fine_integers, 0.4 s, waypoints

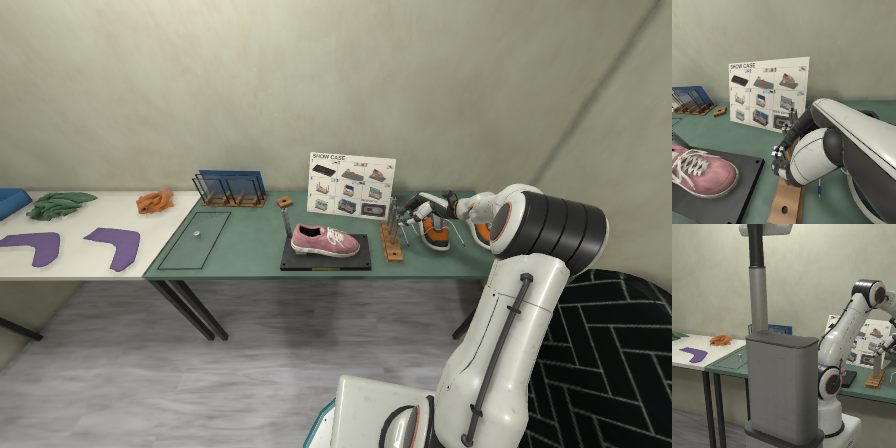R 729 22 166, -9 70 -71, 99 13 0, 5, tips 21 46 176, 22 82 178, 9 62 96, -14 57 85, -30 57 77. Base. Camera 24 169 763, 72 12 -68, 16 -99 0
72882,2206,16613,-16256,-18611,-6731,454,2103,4627,17634,2246,8195,17815,936,6227,9578,-1376,5724,8520,-3009,5731,7663,0,0,0

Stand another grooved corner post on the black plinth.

72885,2183,17984,-16243,-18541,-6694,0,2231,5842,17327,2396,6948,17410,940,6283,9045,-1420,5915,8025,-3034,5886,7256,-2,-2,0
